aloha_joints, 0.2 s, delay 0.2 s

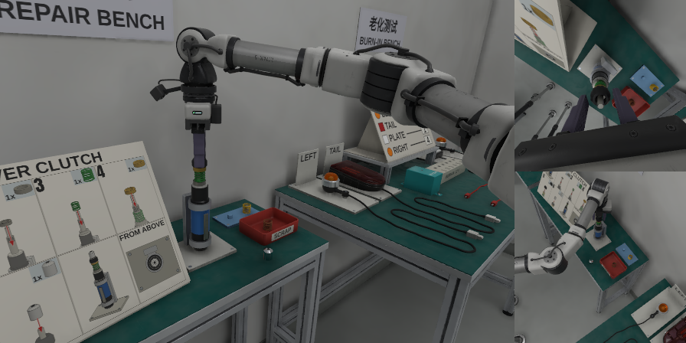R joints 20 99 -87 68 -83 96 -22, 849 158 979, 1 -1 -100, 94 -33 1, 41. Torso joints 619. Camera 155 354 1204, 85 -41 -33, -42 -91 4
[0.345, 1.733, -1.520, 1.187, -1.448, 1.680, -0.382, 0.38, 0.619]

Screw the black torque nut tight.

[0.345, 1.718, -1.498, 1.187, -1.467, 1.693, -1.324, 0.38, 0.619]
